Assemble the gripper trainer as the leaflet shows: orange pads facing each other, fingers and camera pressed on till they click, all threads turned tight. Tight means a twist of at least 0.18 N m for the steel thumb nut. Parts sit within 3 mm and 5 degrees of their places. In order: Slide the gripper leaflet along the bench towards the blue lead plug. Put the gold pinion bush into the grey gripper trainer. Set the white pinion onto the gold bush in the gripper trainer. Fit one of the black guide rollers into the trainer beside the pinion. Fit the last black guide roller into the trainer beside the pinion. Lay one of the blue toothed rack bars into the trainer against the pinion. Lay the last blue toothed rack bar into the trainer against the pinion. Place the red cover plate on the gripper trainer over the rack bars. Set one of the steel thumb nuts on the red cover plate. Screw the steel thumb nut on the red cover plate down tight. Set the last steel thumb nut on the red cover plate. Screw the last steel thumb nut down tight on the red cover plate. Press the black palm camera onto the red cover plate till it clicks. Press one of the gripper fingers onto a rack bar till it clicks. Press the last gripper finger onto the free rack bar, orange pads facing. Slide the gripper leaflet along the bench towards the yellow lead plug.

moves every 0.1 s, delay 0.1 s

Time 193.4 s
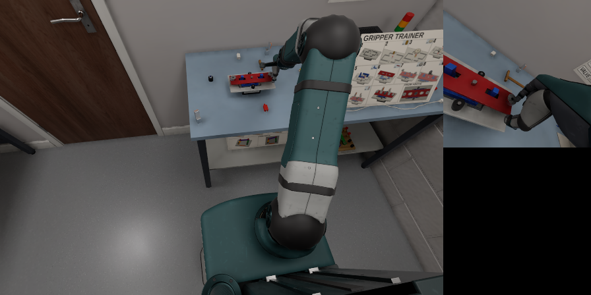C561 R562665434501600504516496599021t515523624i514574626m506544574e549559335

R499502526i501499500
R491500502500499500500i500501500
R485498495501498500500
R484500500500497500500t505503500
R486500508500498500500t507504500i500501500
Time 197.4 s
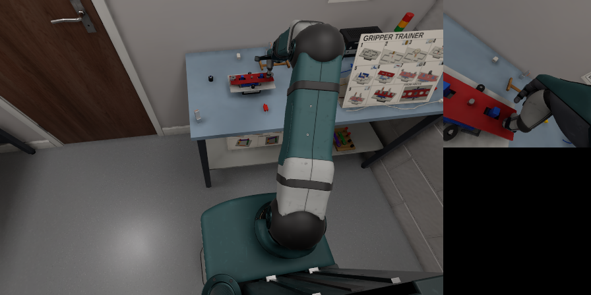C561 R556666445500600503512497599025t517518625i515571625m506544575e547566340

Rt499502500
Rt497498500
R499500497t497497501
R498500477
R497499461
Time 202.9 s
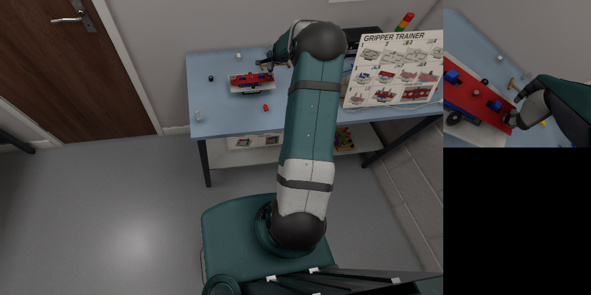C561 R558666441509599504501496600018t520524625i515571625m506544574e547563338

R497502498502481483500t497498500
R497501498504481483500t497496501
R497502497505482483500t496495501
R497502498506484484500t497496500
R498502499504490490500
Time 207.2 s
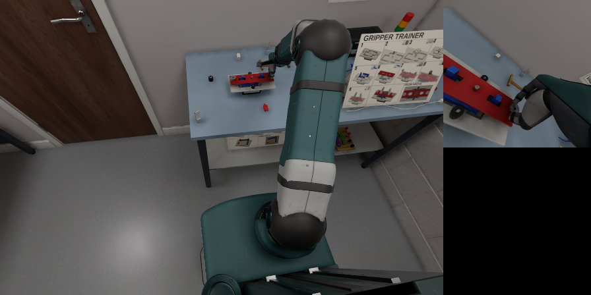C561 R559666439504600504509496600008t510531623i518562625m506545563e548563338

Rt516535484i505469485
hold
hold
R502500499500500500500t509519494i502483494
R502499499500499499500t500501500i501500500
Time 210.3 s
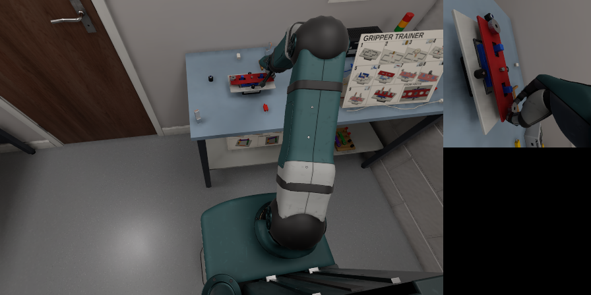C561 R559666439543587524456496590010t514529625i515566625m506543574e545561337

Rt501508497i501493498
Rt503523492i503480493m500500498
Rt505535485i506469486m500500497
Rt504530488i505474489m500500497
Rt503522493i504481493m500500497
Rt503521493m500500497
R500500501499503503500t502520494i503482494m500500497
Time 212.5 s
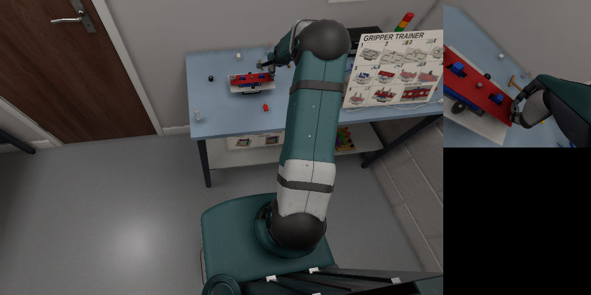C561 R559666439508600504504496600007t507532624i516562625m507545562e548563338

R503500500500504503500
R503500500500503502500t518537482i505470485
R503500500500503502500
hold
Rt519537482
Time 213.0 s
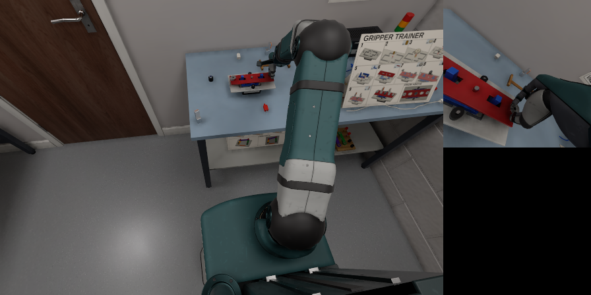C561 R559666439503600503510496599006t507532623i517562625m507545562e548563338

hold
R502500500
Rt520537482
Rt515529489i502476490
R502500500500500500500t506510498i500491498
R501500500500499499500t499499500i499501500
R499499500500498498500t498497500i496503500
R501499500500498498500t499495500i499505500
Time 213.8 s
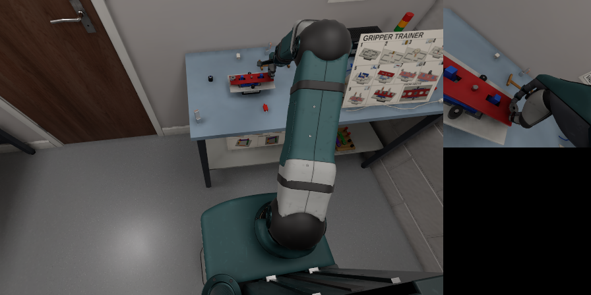C561 R559666439504600503510496599007t509531624i521562625m507545562e548563338

R501499500t504490500i498510500m500499505
Rt506492500i497510500m500499506
Rt506496500i497504500m500501507
Rt504500500i498499500m500500506
Rm500500505
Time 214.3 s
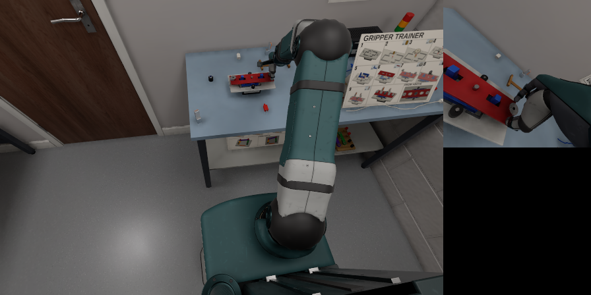C561 R559666439506600504507496600023t512521624i516574625m507544568e548563338

Rt502501500m500499504
R500499500t501494500i500506500
R500493500t501492500i500508500
R497487500500499500500
R480485503500497500500
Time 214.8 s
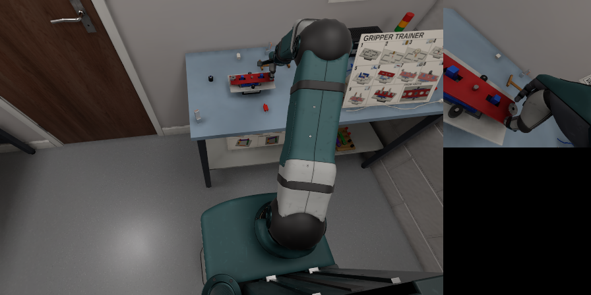C561 R559665439506600504507496600027t515518624i515576625m507544574e548562337

R463487508500494500500
R454492510500492500500
R451496510500492500500
R450498510500492500500
R449500510500492500500
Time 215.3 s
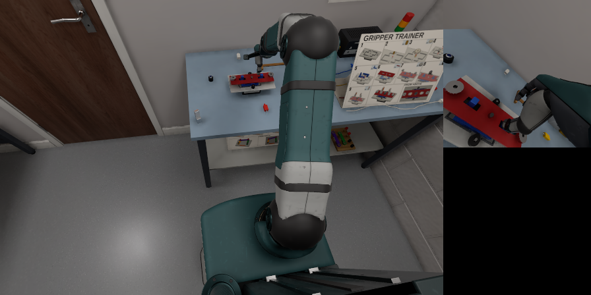C561 R540659444505600504496496600032t515515624i515579625m507544574e540561337

R449503510500493501500
R450505509500493501500
R450507508501493501500
R450510507500494501500
R451515506500494501500
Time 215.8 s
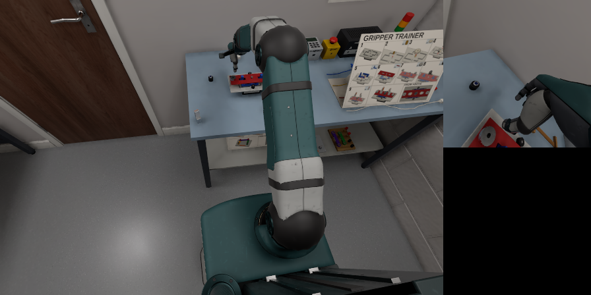C561 R514661449504600505482496598032t515514624i515579625m507544574e530568341

R453518504500495501500
R461520502500496501500
R470518501501497501500
R483511500
hold
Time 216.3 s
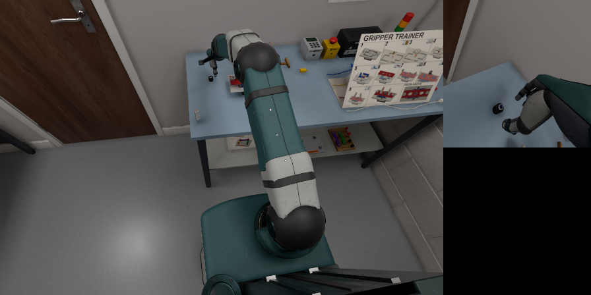C561 R492670452502600504473496596032t515514624i515579625m507544574e520579346

R499500499500500500500
hold
hold
R499510504t500506500i500495500
R498520507
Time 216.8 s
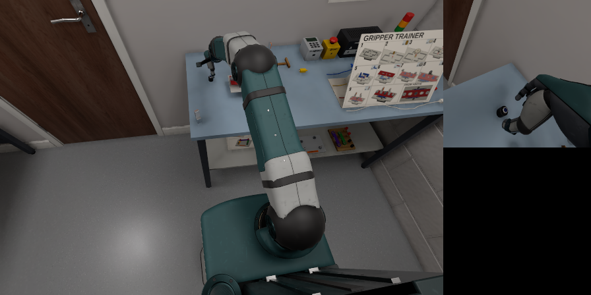C561 R490672452502600505473496596032t515515624i515579625m507544574e519580346

R498523506i500495500
R499519503t500504500i500495500
R500513501t500503500i500495500
R500508501t500503500i500495500
Rt500503500i500495500
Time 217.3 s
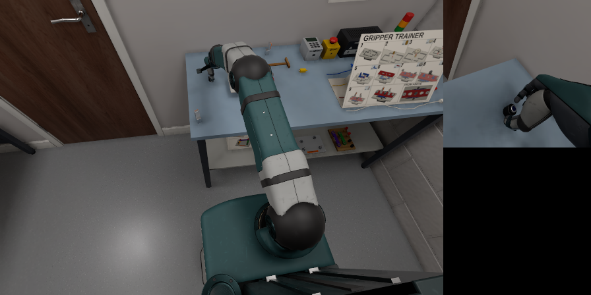C561 R489682454502600504473496596021t515522624i515571625m507544574e519589349

Rt500503500i500495500
Rt500503500i500495500
Rt500504500i500494500
Ri500494500
Rt500504500i501494500
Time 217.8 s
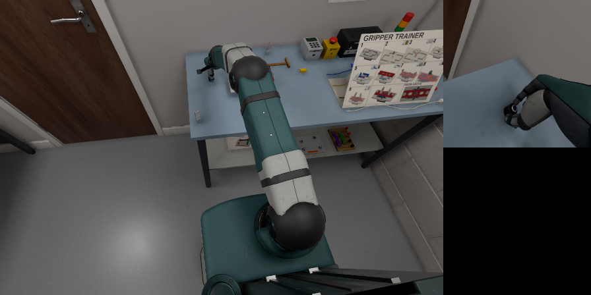C561 R489682454502600505473496596013t516526624i515564626m507544574e519589349

Rt500501500i501497499
Rt500506499i501493498m500500499
Rt500512497i501489496m500500497
Rt501514496i502488496
Rt501515496i502487496m500500497
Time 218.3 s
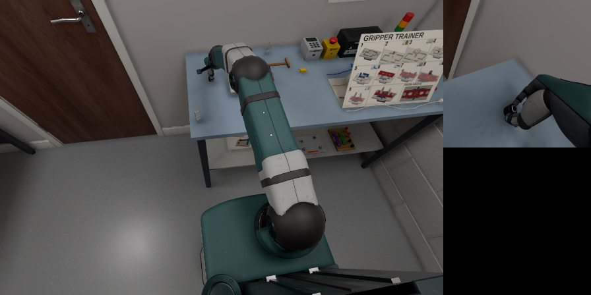C561 R489682454502600505473496596010t515527624i515561625m507544572e519589349

R500495500m500500497
R501488499t501513497m500500497
R509477493500501500500m500500497
R518468487500502500500
R528466485500503500500m500500497
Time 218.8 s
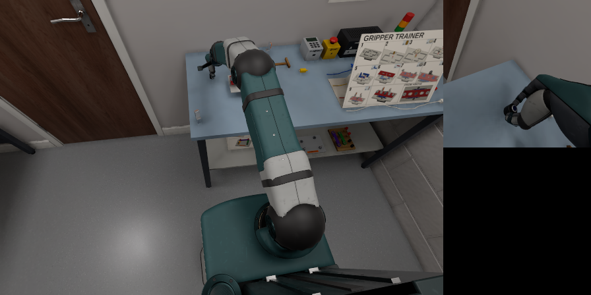C561 R492675452502600505474496596010t515528624i515561625m507544568e520584347

R534470486499504500500
R539475488499506500500
R543478489499506500500m500500497
R545481490499506500500
R546485490500507500500
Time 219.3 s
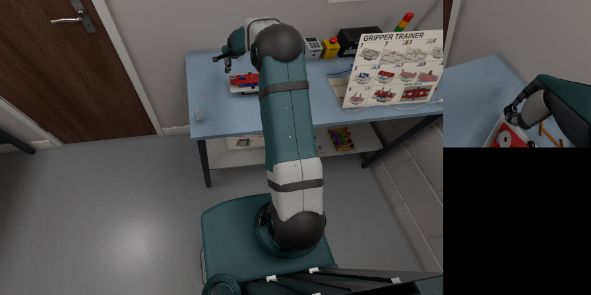C561 R512660445502600505483496599010t515528624i515561625m507544564e528565340

R547491489500508500500
R547496489499507500500
R540504489499506500500
R531511490500505500500
R518508494500503500500
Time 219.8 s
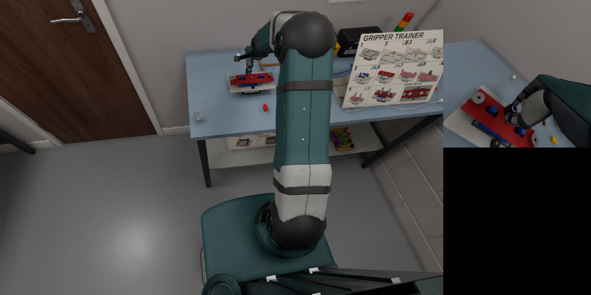C561 R534659438502600504496496600010t515528624i515561625m507544563e537558334

hold
hold
R501500500
hold
hold
R500504500
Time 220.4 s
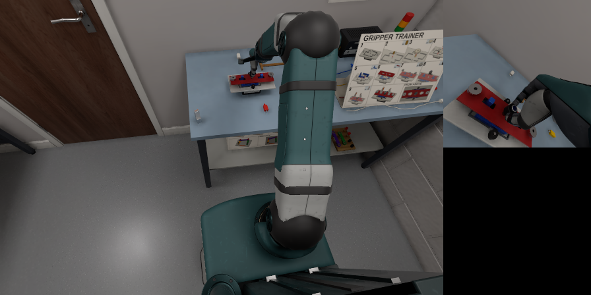C561 R537660437503600504498496600010t515528624i515561625m507544563e539557334

R501507500
R501507500
R500506499
R500504499
hold
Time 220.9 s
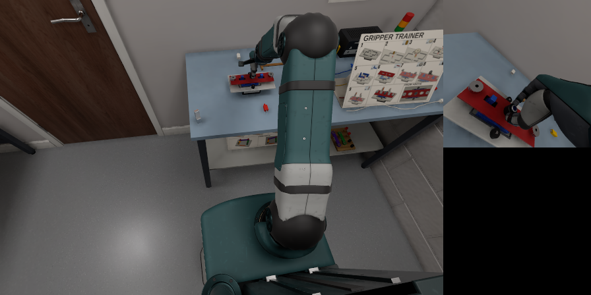C561 R537663437503600504498496600010t515528624i515561626m507544563e539559335

hold
hold
R500501500t502522493i504478492m500501501
R500503500t504533486i507468484
R500505500t504535485i507466482m500501500
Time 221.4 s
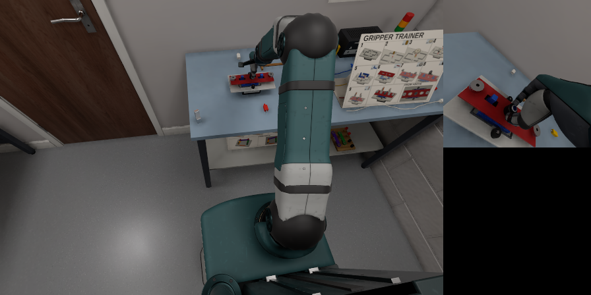C561 R538663437503600504498496600010t516528624i516561626m507544563e539559336

R500507500t504535485i506465482
R500509500
R500511500
R500511500
R500509500
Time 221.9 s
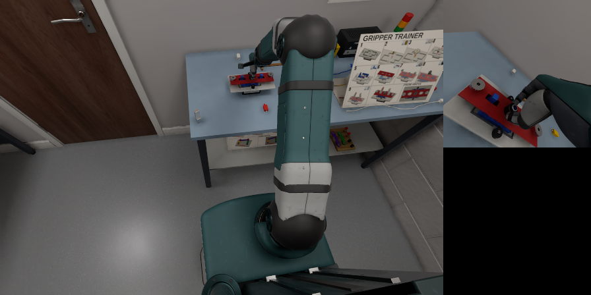C561 R537665438503600505498495600009t516529624i516561625m507545563e539560337

R500505500
R500501500
R500499500
R500497500
hold
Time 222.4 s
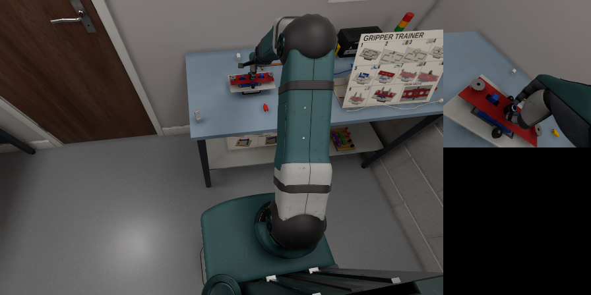C561 R537664437503600504498496600009t516529624i516561626m507545563e539559336

hold
Rt502527490i504473488
R500498500t500510498i501490497
Rt500499500i500501500
Rt500497500i500503500
R500499500t500496500i500505500
Rt500496499i500506499m500498503
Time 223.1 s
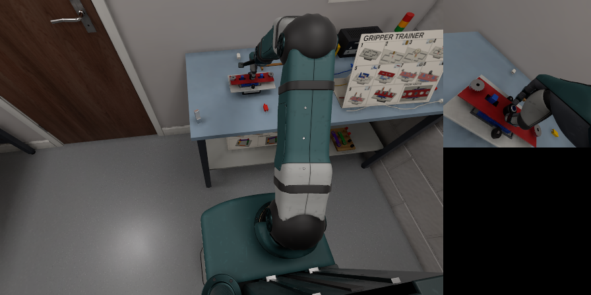C561 R538664437503600504498496600013t516526624i516563626m507545563e539559336

Rt499498500i499505500m500498507
Rt499501500i499502500m499499509
hold
R500501500t500502500m499501504
Rm500500502
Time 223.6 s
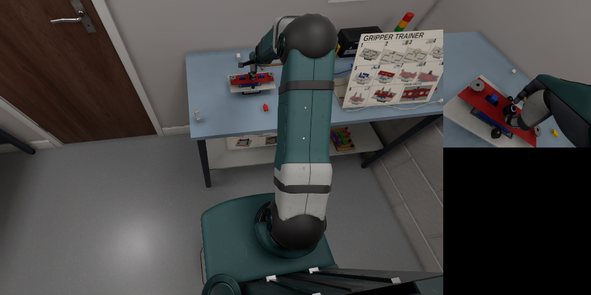C561 R537664437503600504498496600016t515525624i515568626m506543572e539559336

R500501500t500501500m500500502
hold
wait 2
R500493500t500495500i500505500
R498486498
R484483486500497500500
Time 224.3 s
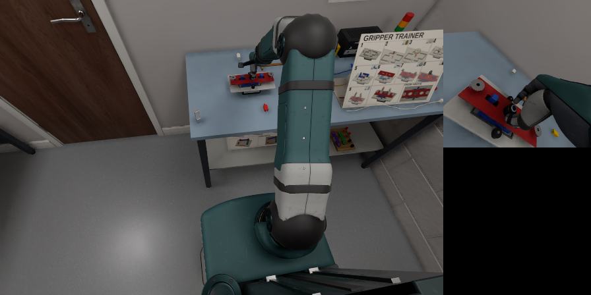C561 R537663437503600504498496600016t515525624i515569626m506543574e539559335

R469485474500494500500
R461489468500492499500
R459495467500491499500
R458498467499491500500
R457500466499491500500
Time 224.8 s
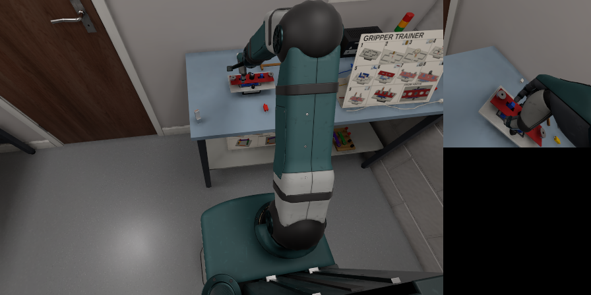C561 R522656424503600505487495599023t515521624i515573626m506543574e533549326

R456501466500491500500
R456502466500490500500
R456504466499490500500
R456505466499490500500
R456505466500489500500
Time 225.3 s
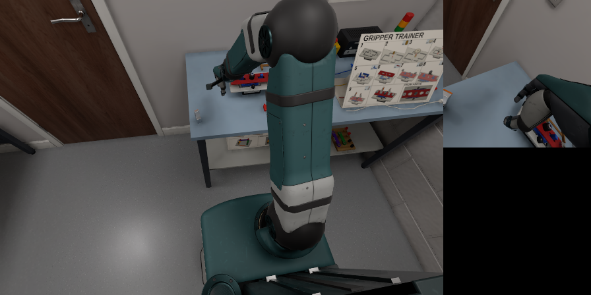C561 R499657406503600506469496595023t515521624i515573626m506543574e526543317

R457506466500489500500
R462506469499490500500
R468505475499492500500
R481503486
hold
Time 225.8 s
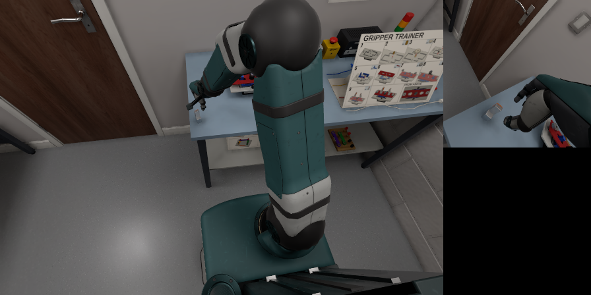C561 R479660390503600506452496588023t515521624i515573626m506543574e519541312

hold
R498500499500500500500
R498502499500499500500t500506500i500494500
R497511502501498499500
R495520505502496498500i500494500
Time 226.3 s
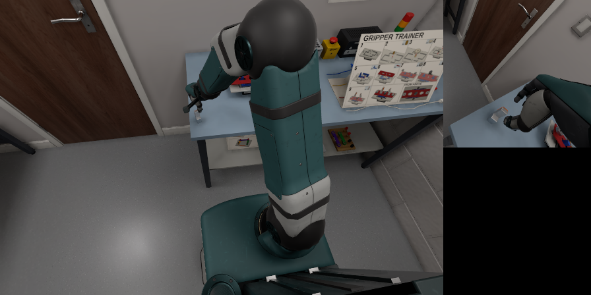C561 R476661389502600506451496587022t515521624i515572626m506543574e518542312

R496522505501497498500t500505500i500493500
R498519503t500504500i500494500
R500513501t500504500i500493499
R500507500t500504500i500493499
R500503500t500504500i500494500
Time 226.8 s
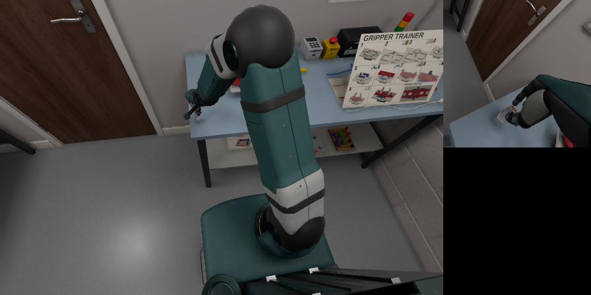C561 R475671391504600507448496585009t515529624i516562626m506543574e514547318

Rt500504500
Rt500504500i501495500
Rt500502499i501497499
Rt500505498i501493497m500500499
Rt501509497i502490496m500500497
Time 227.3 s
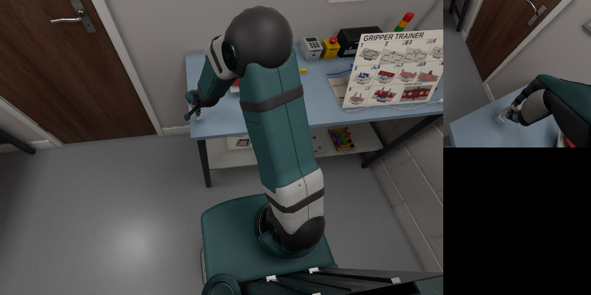C561 R475671391504600507448496585002t515533625i516557626m506543574e514548319

Rt501511497
Rm500500497
Ri501491497m500500497
Rm500500497
R500500500500499500500m500500497
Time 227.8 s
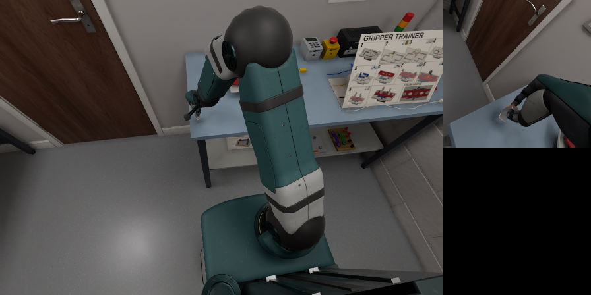C561 R475672391504600507448496585001t515533624i517556625m506544570e514548319

R499501499502495497500
R499502499504491495500m500500497
R499502499505490494500
R500502499505490494500
R500503499505490494500m500500497
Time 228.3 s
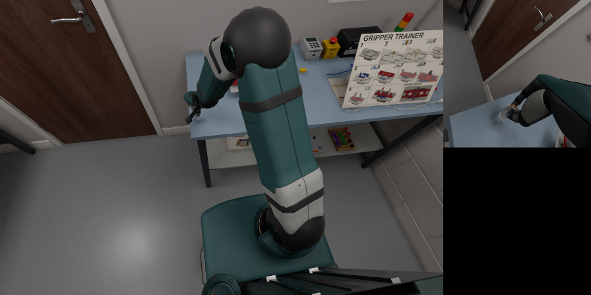C561 R475672391509599512440496580001t515533624i516556625m506544567e513548319

R499503498506489493500
R499503498506489493500
R499502498507490494500t502510497m500501499
R499502498508490494500
R500503498508490494500
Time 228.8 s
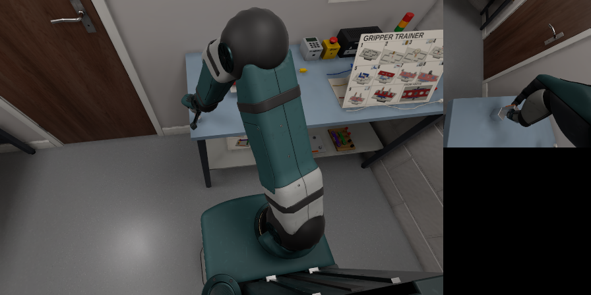C561 R475672390517595527424496565001t515534624i516556625m506544563e512548319

R500503498508490494500
R500503498509489494500
R500504497511489494500
R500504497511490494500
R501504497512490494500
